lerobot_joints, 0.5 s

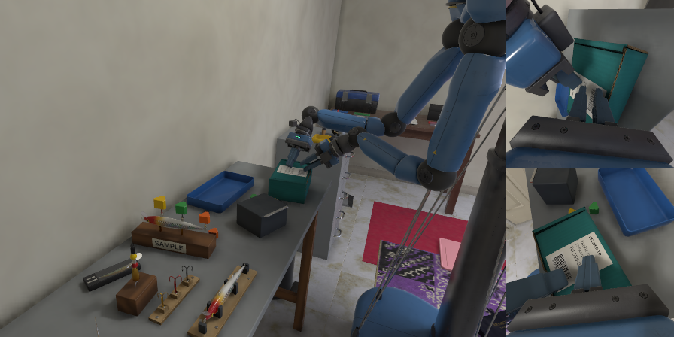R joints -11 20 78 38 -82 111, 590 29 938, 14 63 -76, 98 -18 3, 0. L joints -40 -1 100 -41 -65 144, 529 23 939, 79 11 -61, -60 -8 -79, 16. Torso joints 757. Base. Camera 261 1199 1402, 35 -86 -38, -92 -40 4
{"right_j1.pos": -10.9, "right_j2.pos": 20.4, "right_j3.pos": 78.3, "right_j4.pos": 37.7, "right_j5.pos": -81.6, "right_j6.pos": 110.7, "right_grip.pos": 0, "left_j1.pos": -40.5, "left_j2.pos": -0.7, "left_j3.pos": 100.1, "left_j4.pos": -41.3, "left_j5.pos": -65.2, "left_j6.pos": 144.1, "left_grip.pos": 17, "t1.pos": 756.7, "forward.pos": 0.0, "left.pos": 0.0, "turn_left.pos": 0.0}

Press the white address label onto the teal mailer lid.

{"right_j1.pos": -8.5, "right_j2.pos": 20.5, "right_j3.pos": 90.6, "right_j4.pos": 37.9, "right_j5.pos": -92.9, "right_j6.pos": 116.6, "right_grip.pos": 40, "left_j1.pos": -42.4, "left_j2.pos": -3.7, "left_j3.pos": 115.1, "left_j4.pos": -39.4, "left_j5.pos": -75.5, "left_j6.pos": 137.4, "left_grip.pos": 43, "t1.pos": 756.5, "forward.pos": 0.1, "left.pos": 0.4, "turn_left.pos": 0.0}
